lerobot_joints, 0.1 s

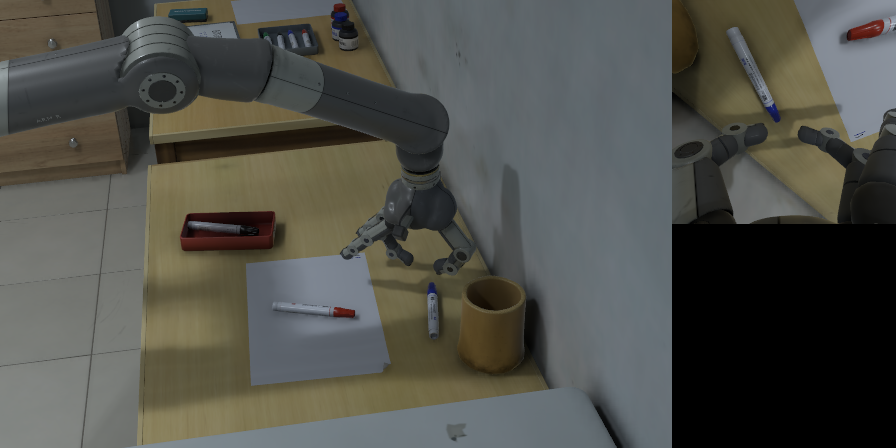R joints 3 75 18 45 -33 68 -154, 818 75 56, 5 9 -99, -81 59 2, 37, tips 0 -32 158, 30 125 157, 0 27 160, -30 125 157. Torso joints 765. Camera 519 -1202 956, 10 84 -53, 99 -15 -4
{"j1.pos": 3.0, "j2.pos": 75.1, "j3.pos": 17.6, "j4.pos": 44.9, "j5.pos": -32.6, "j6.pos": 68.5, "j7.pos": -154.2, "grip.pos": 24, "thumb_x.pos": 0.0, "thumb_y.pos": -32.4, "thumb_z.pos": 157.8, "index_x.pos": 30.3, "index_y.pos": 124.9, "index_z.pos": 156.7, "middle_x.pos": 0.0, "middle_y.pos": 27.4, "middle_z.pos": 160.2, "ring_x.pos": -30.3, "ring_y.pos": 124.9, "ring_z.pos": 156.6, "t1.pos": 764.6}

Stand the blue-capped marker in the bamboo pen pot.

{"j1.pos": 3.0, "j2.pos": 78.6, "j3.pos": 17.8, "j4.pos": 38.7, "j5.pos": -33.7, "j6.pos": 71.4, "j7.pos": -160.3, "grip.pos": 22, "thumb_x.pos": 0.0, "thumb_y.pos": -34.1, "thumb_z.pos": 161.6, "index_x.pos": 30.3, "index_y.pos": 121.9, "index_z.pos": 159.2, "middle_x.pos": 0.0, "middle_y.pos": 20.5, "middle_z.pos": 157.7, "ring_x.pos": -30.3, "ring_y.pos": 121.9, "ring_z.pos": 159.1, "t1.pos": 764.7}
